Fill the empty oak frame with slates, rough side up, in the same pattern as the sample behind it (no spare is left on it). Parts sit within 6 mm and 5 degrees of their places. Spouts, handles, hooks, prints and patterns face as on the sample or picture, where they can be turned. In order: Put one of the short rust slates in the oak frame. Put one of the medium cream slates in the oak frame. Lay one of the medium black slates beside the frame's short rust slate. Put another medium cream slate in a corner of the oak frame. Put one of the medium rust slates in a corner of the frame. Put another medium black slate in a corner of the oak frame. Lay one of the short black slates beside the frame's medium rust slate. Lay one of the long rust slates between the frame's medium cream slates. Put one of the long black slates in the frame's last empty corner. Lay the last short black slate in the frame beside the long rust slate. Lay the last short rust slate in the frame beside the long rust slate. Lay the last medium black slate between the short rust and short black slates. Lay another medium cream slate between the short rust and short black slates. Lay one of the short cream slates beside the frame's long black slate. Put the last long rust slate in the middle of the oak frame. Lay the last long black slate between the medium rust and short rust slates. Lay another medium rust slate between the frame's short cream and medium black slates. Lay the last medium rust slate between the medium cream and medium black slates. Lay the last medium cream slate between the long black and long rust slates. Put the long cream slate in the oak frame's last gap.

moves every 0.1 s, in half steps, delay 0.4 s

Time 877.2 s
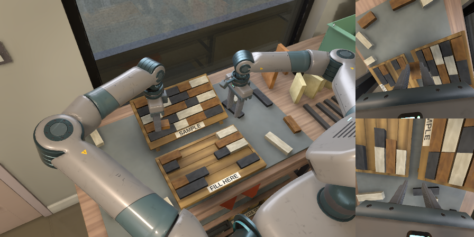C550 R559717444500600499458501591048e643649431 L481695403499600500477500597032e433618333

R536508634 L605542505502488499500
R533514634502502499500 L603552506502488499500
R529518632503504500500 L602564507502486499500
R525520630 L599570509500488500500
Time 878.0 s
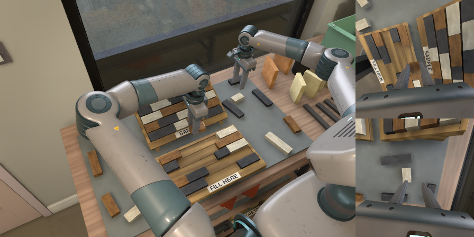C550 R572720490499600498462501592048e634649432 L516707405500600500462500593032e452621353

R502508529 L524530502502494499500
L512514499
hold
hold
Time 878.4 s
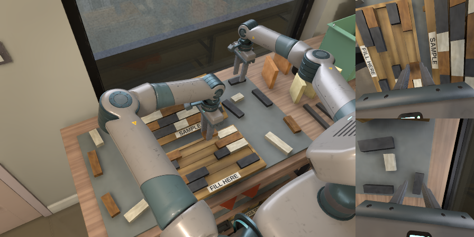C550 R574724505499600499462501593048e619650432 L527719407500600500457500590032e460627361

hold
hold
L499498498
hold
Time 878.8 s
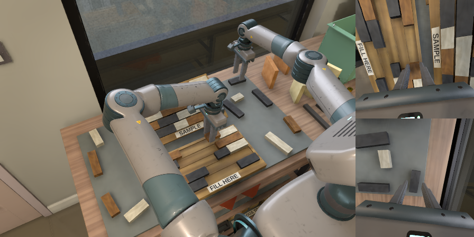C550 R575724507500600500462500593048e616651432 L529721407500600500455500589032e461628362

R497496492 L496498498
hold
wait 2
R501496494
hold
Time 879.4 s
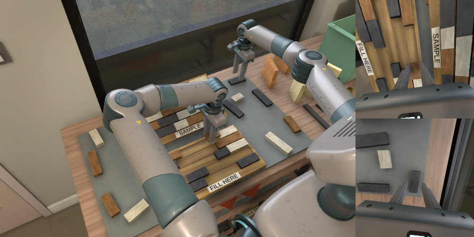C550 R574725507500600500462500593048e616651432 L529721407500600500455500589032e461628361

hold
R499504496 L499506498
R499514496500502500500 L500514497
R498524494 L500524497
R501528494 L500528497
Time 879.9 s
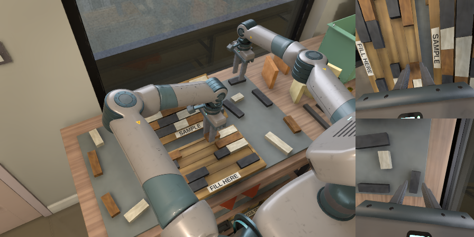C550 R574724507500600500462500593048e617651432 L528721407500600500455500589032e461628361

R501528494 L499528498
R501524494 L500524500
R501516494 L502516499
R501510494 L503510498
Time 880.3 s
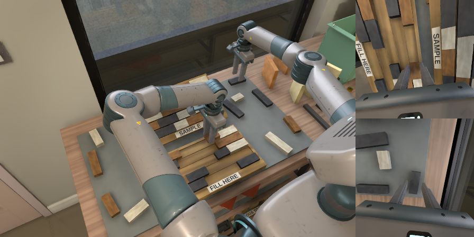C550 R574727507500600500463500593048e616653432 L529723407500600500455500589032e461631362

hold
hold
L500510497
hold
